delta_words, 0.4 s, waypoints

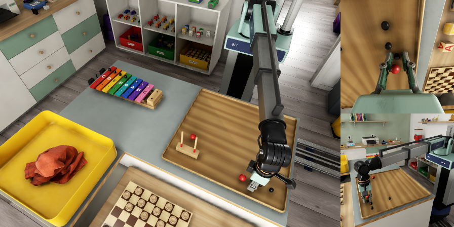R 315 790 317, 0 100 0, -51 0 -86, 24. Camera 812, 0 76 65, 100 0 0

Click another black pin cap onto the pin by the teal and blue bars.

R down 1 close 24
